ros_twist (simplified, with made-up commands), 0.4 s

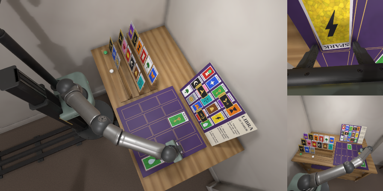R 520 -608 828, 43 0 -90, 1 100 0, 76. Camera 301 -595 1860, 16 35 -92, 91 -41 0

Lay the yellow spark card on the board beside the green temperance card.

twist: {linear: {x: -0.059, y: -0.026, z: 0.051}, angular: {x: -0.01, y: -0.05, z: 0.00}}
gripper: {position: 0.056}
